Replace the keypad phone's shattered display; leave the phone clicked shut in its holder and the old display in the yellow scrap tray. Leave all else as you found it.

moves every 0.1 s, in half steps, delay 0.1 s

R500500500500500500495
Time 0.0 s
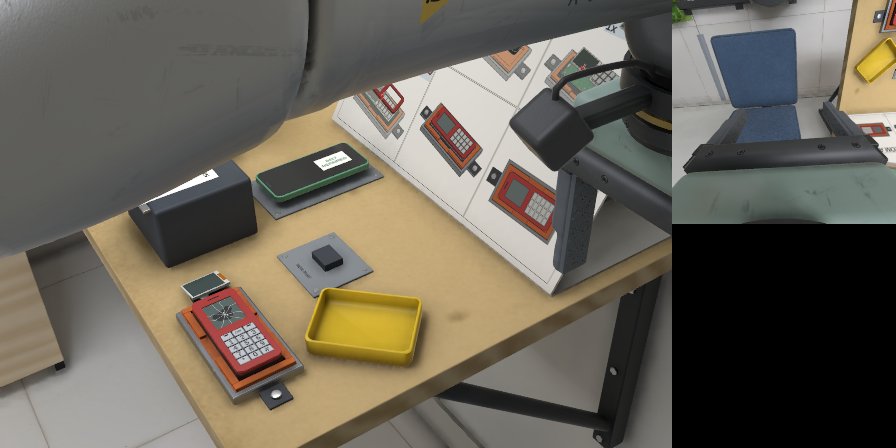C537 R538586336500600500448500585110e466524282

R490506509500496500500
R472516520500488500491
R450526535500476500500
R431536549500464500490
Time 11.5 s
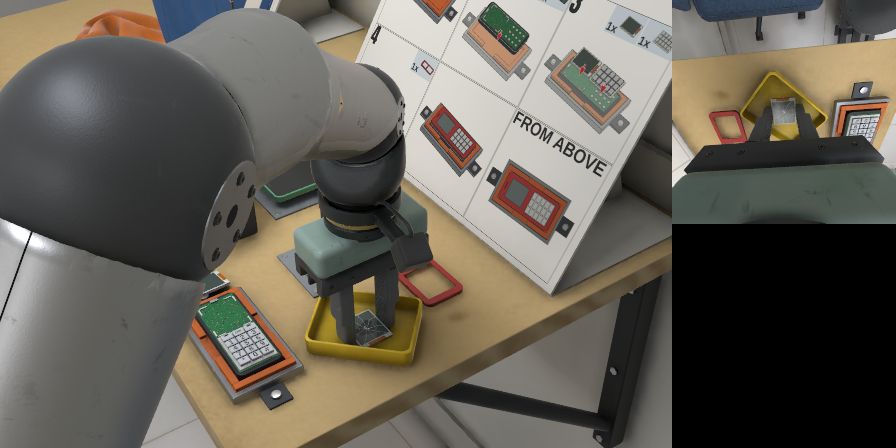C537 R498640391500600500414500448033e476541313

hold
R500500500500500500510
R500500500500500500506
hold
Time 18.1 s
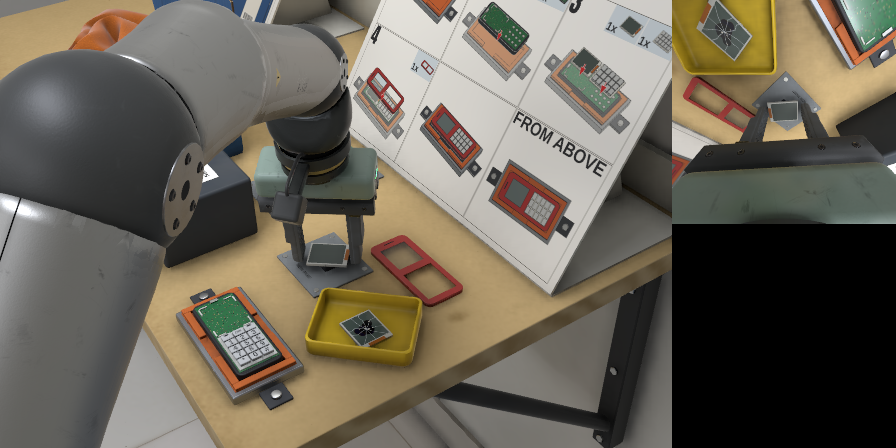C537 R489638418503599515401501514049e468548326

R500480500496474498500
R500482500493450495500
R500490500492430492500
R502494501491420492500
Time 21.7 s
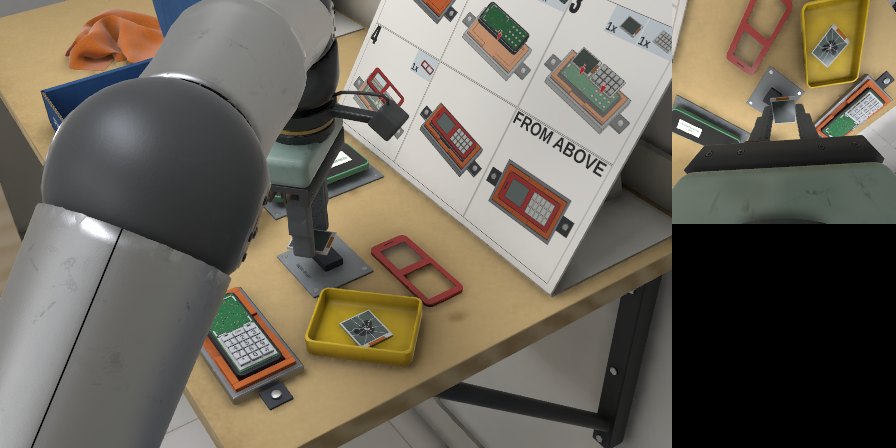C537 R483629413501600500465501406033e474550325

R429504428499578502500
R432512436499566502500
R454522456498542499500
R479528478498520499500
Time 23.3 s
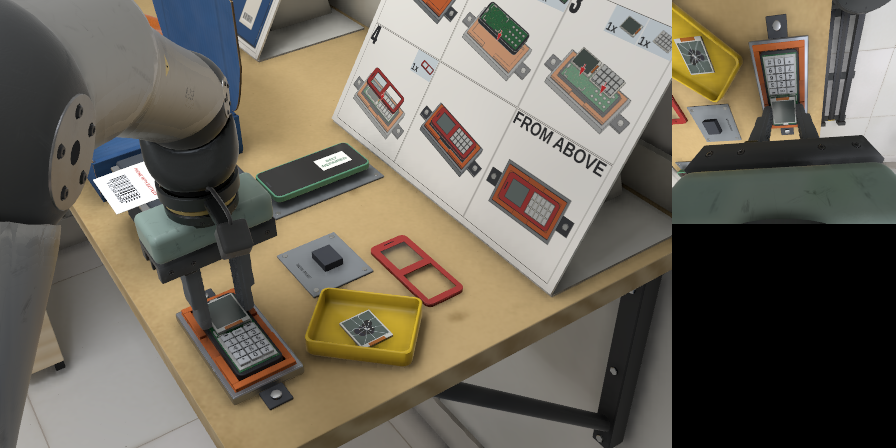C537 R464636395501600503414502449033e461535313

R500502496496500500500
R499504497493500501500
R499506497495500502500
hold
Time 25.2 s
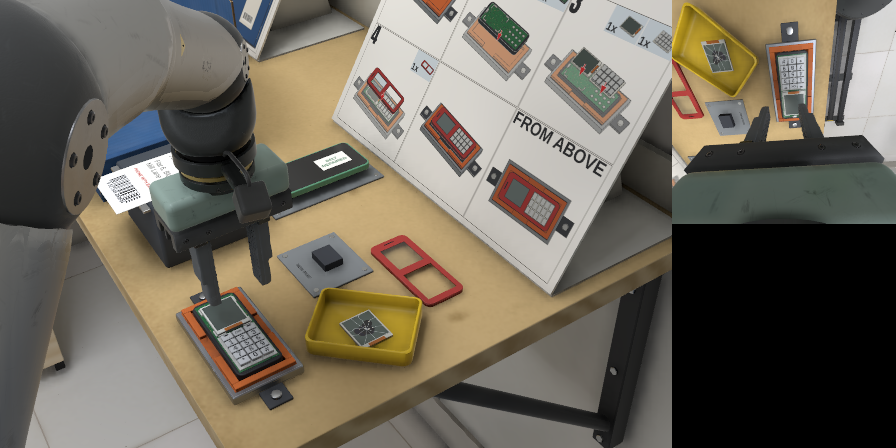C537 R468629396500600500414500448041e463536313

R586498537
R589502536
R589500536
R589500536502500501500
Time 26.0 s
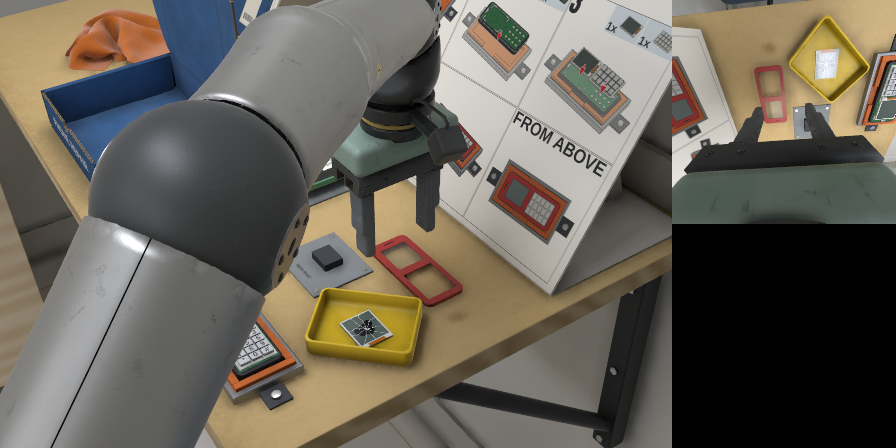C537 R506629412500600500414499448060e479556327

R511522505
R499512502
hold
hold
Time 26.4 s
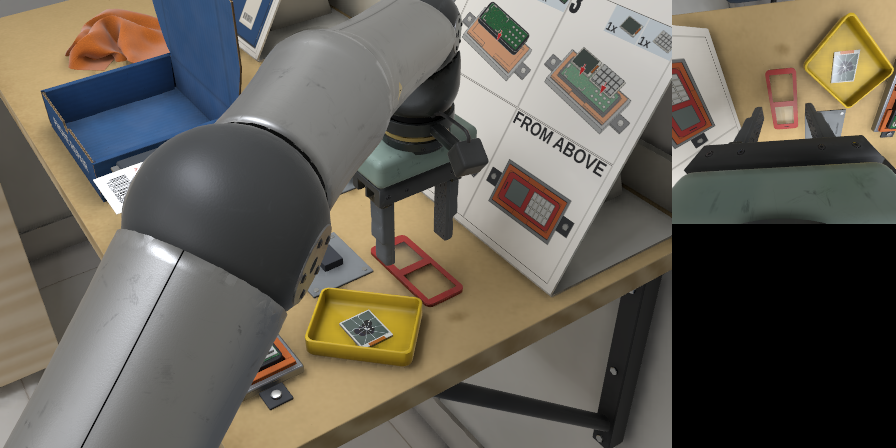C537 R511633414500600500414500449060e481560329

hold
R500516500500500500496
R502530501
R502532501
R500522500
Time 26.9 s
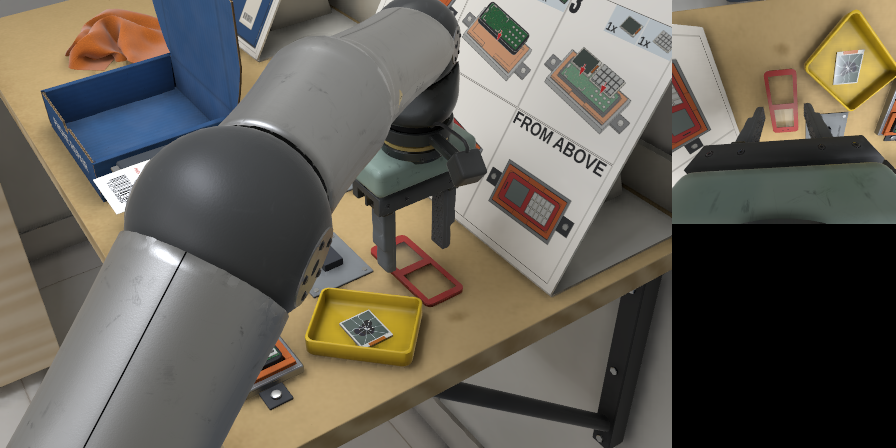C537 R511637414500600500414500448056e482561330

R500514500
R500510500
R500506500
hold
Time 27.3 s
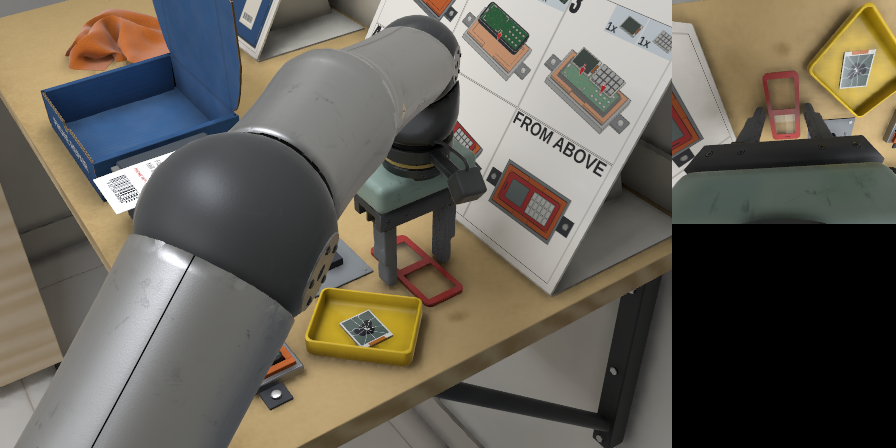C537 R511640414500600500414500449056e482562330

hold
hold
R500500500500500500476
hold
hold
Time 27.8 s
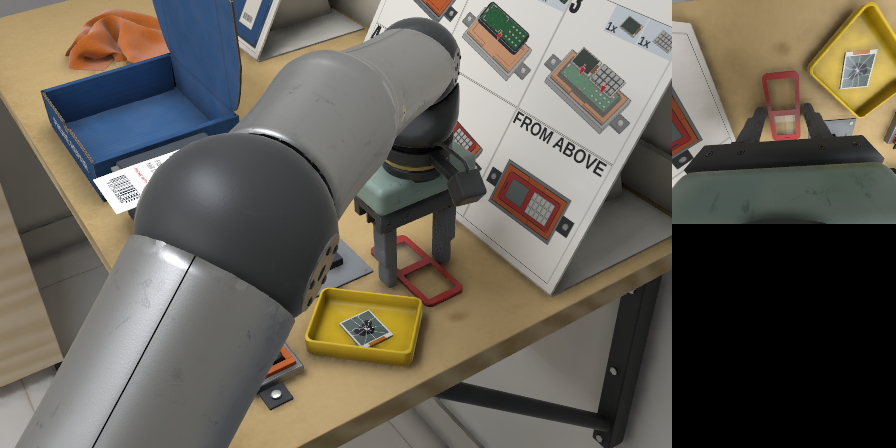C537 R511641414500600500414500449051e482562330

hold
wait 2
R500484500
R496466498
R482446490
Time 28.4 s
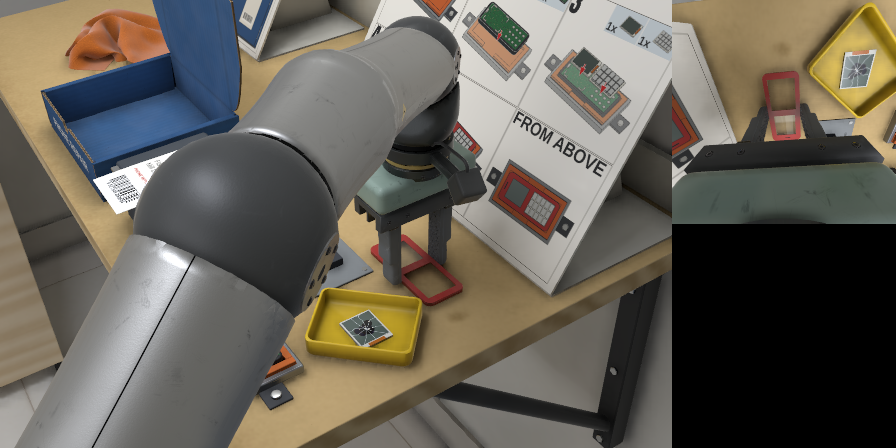C537 R511641414500600500414500449045e482562330

R465438480
R441456466
R421482455
R412494451
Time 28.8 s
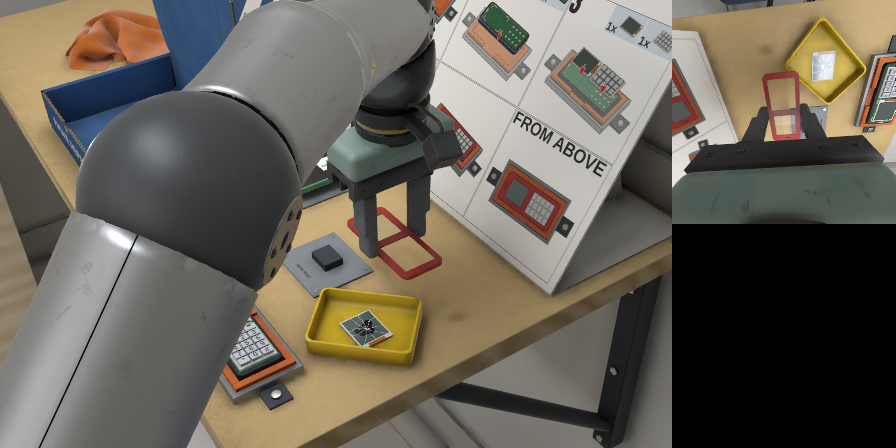C537 R503629409500600500414500449045e478552324

R412498451
R412500451
R412500451
R418506453
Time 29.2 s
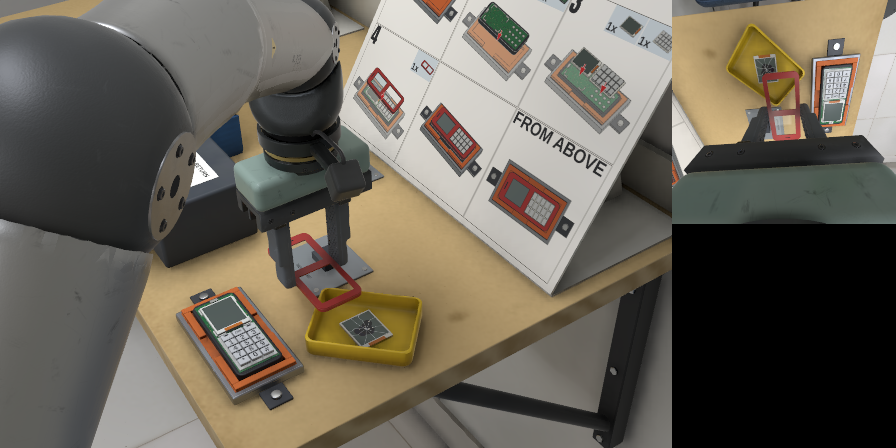C537 R483628398500600501414500449045e468539314

R431514459
R455522474
R477526488
R493524497
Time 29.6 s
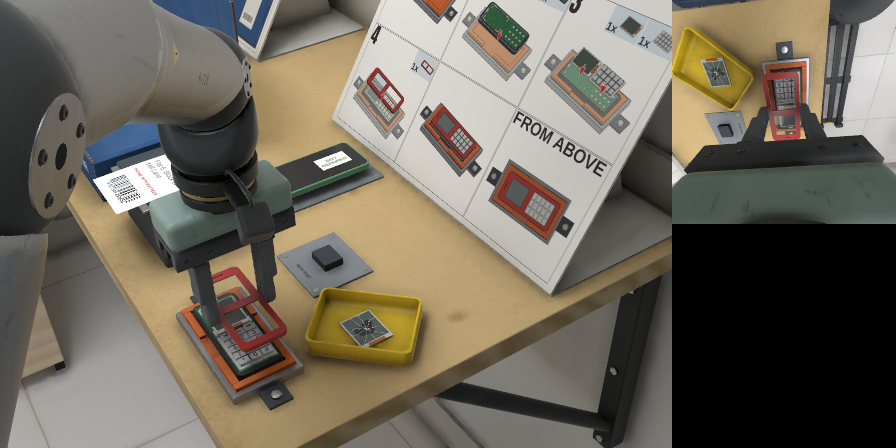C537 R469630390500600500414500449045e462533309

R498514499
R502506501
R502502501
hold
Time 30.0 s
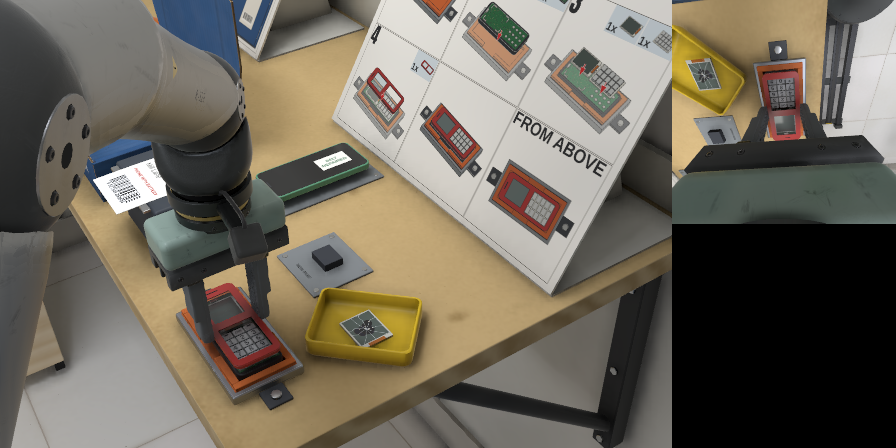C537 R467634389500600500414500449045e462533310

hold
R500502500
R500506500
R500506500
R500506500
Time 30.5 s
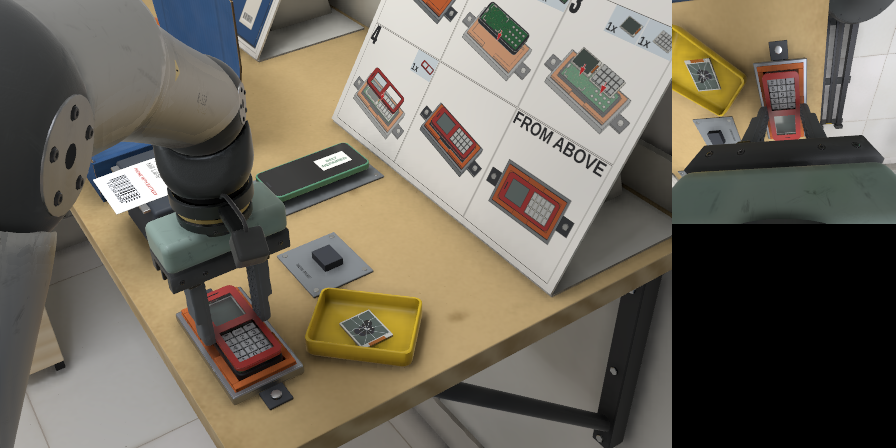C537 R467635390500600500414500449045e462534310

R500510500
R500514500
R500520500
R500526500
R500526500
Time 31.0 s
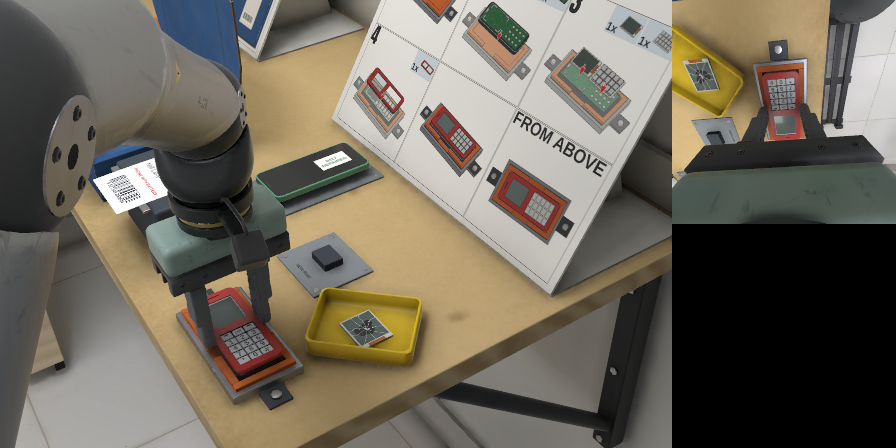C537 R467636390500600500414500449045e462534310

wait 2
R500516500
R500508500
R500502500
R500496500
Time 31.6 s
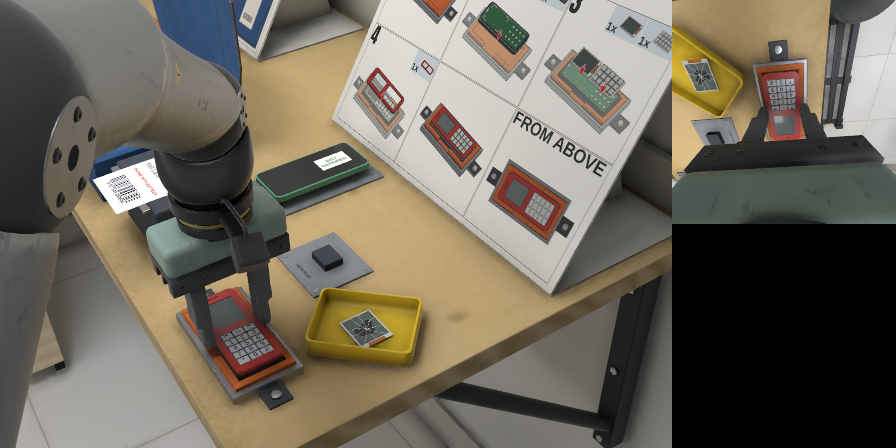C537 R467636389500600500414500448045e462534310

hold
hold
R500500500
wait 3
R500500500500500500511
hold
hold
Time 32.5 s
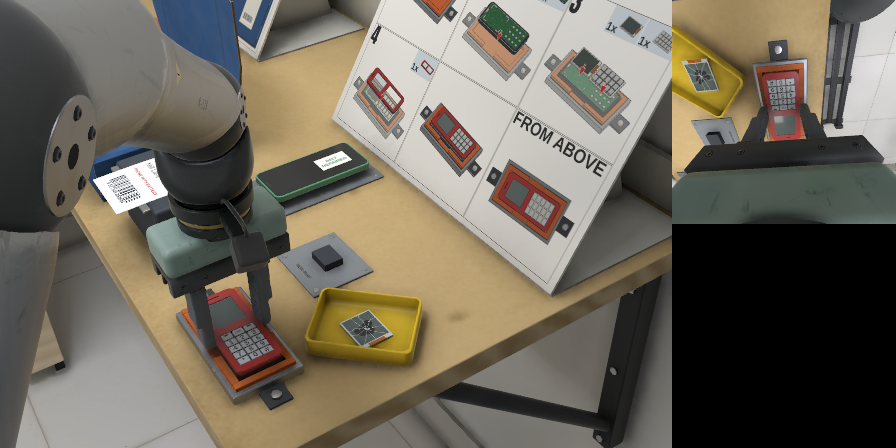C537 R467636389500600501414500449051e462534310

hold
R500490500
R500464500
R500436500
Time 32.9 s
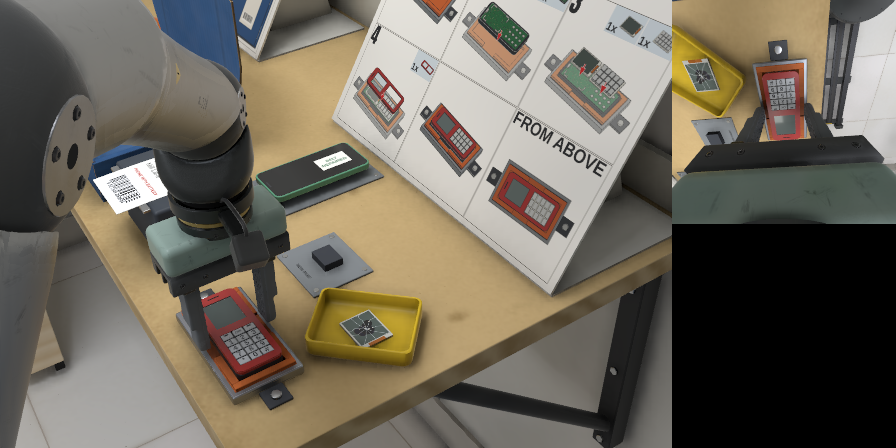C537 R467635390500600500414500449056e462534310

R500416500
R500410500498500499520
R500420500
R500446500
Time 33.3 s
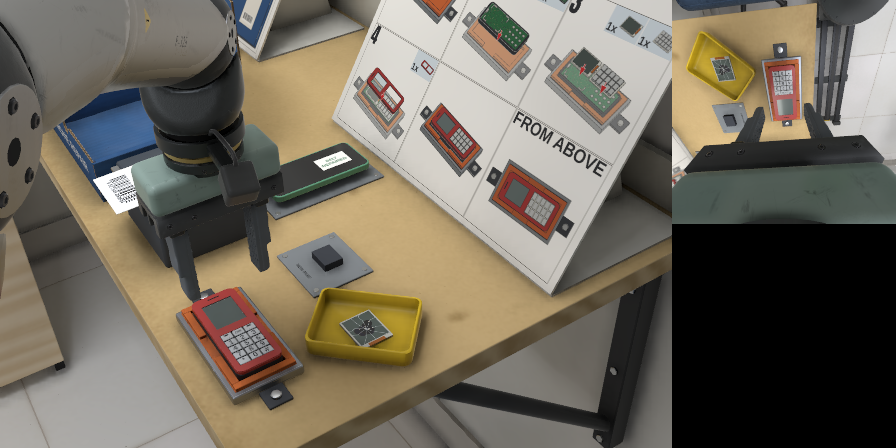C537 R467618389500600500414500449068e459530304

R500476500
R500494500
hold
hold
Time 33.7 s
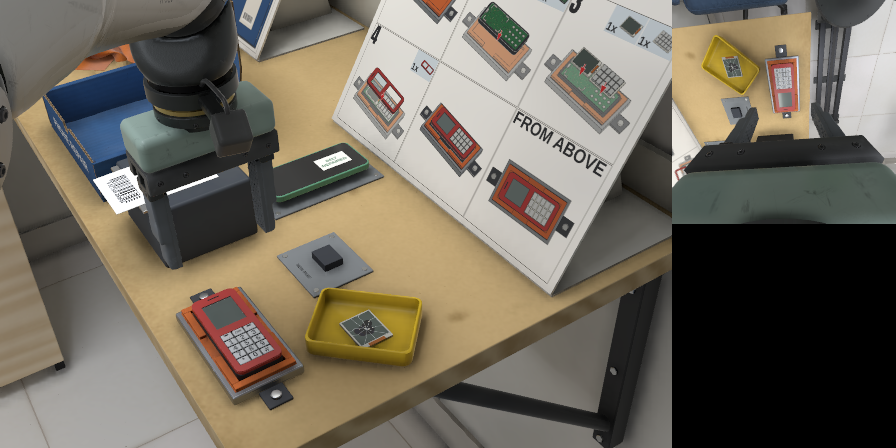C537 R467611389500600500414500449076e458529302

hold
hold
hold
hold
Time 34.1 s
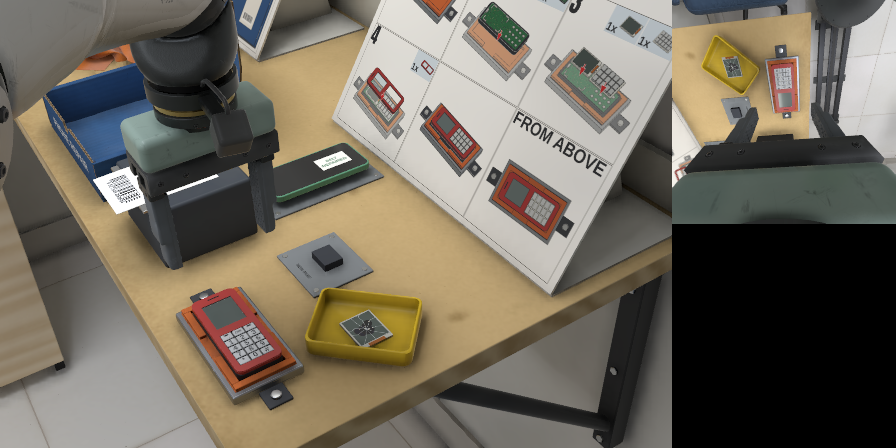C537 R467611389500600500414500449076e459529303

hold
hold
hold
hold
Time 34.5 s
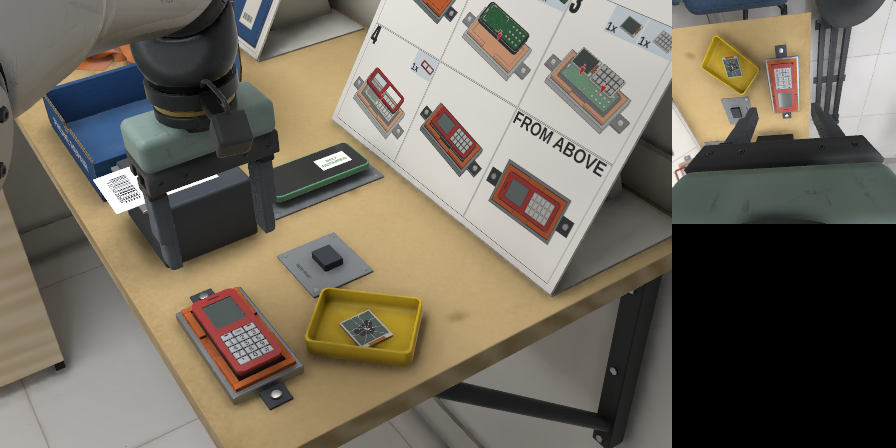C537 R467611389500600500414500449076e459529303

done
